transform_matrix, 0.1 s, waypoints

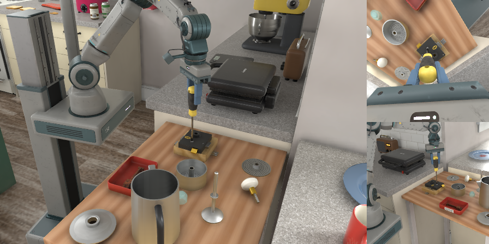R 537 -148 1055, 2 2 -100, -69 73 0, 31. Base. Camera 737 -1060 1493, -22 84 -49, 96 26 3
matrix: -0.727 -0.686 0.018 0.537 -0.686 0.727 0.015 -0.148 -0.024 -0.001 -1.000 1.055; gripper: 0.031
base: 0.000 0.000 0.000

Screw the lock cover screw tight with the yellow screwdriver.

matrix: -0.700 -0.714 0.017 0.537 -0.714 0.700 0.016 -0.148 -0.024 -0.001 -1.000 1.056; gripper: 0.028
